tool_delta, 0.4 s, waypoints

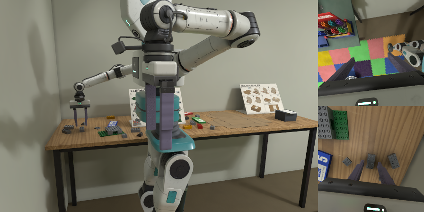R -533 428 1464, 0 100 0, -94 0 -33, 52. L -3 166 495, 0 100 0, -25 0 97, 128. Base. Camera 1257, 0 20 98, 100 -1 0

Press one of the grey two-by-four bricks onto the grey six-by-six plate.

R500499518500500500500 L500500500
